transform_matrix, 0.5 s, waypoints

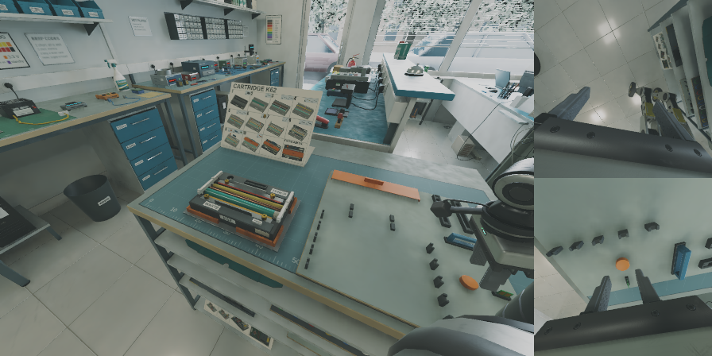R 107 -500 65, -20 -17 -97, 64 -77 0, 43. L 334 390 220, 0 0 -100, 0 -100 0, 110. Base. Head -25 37. Camera 119 -37 434, 72 -34 -60, -42 -91 0
right matrix: 0.744 0.638 -0.198 0.107 0.616 -0.770 -0.165 -0.500 -0.257 0.001 -0.966 0.065; gripper: 0.043
left matrix: 1.000 0.001 0.000 0.334 0.001 -1.000 0.000 0.390 0.000 0.000 -1.000 0.220; gripper: 0.110
base: 0.000 0.000 0.000
head: -0.437 0.644

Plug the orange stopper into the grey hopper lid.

right matrix: 0.739 0.644 -0.198 0.107 0.622 -0.765 -0.166 -0.502 -0.259 0.000 -0.966 0.027
left matrix: 1.000 0.000 0.000 0.334 0.000 -1.000 0.000 0.390 0.000 0.000 -1.000 0.220
